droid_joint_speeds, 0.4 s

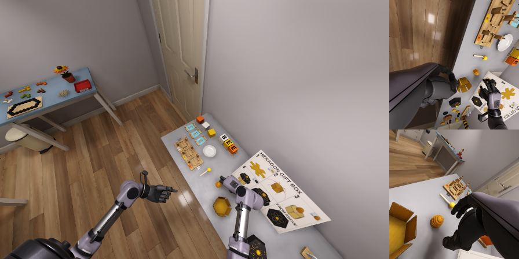R joints -3 -7 89 32 -65 -77, 415 -121 101, 15 3 -99, 42 90 9, 55, tips 15 12 125, 24 81 126, 5 82 125, -11 40 66, -27 38 59. L joints -34 21 122 69 -67 103, 257 152 233, 26 -97 0, 0 0 100, 0, tips 33 -78 95, 26 -110 121, 5 -40 64, -11 -37 59, -27 -36 55. Torso joints 728. Base. Camera 224 24 996, 49 18 -85, 35 -94 0

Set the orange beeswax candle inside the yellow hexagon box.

[0.00, 0.00, 0.00, 0.00, 0.00, 0.00, 0.43, 0.000, 0.000, 0.000, 0.000, 0.000, 0.000, 0.000, 0.000, 0.000, 0.000, 0.000, 0.000, 0.000, 0.000, 0.000, 0.00, 0.00, 0.00, 0.00, 0.00, 0.00, 1.00, 0.000, 0.000, 0.000, 0.000, 0.000, 0.000, 0.000, 0.000, 0.000, 0.000, 0.000, 0.000, 0.000, 0.000, 0.000, 0.000, -0.006, 0.026, 0.150]
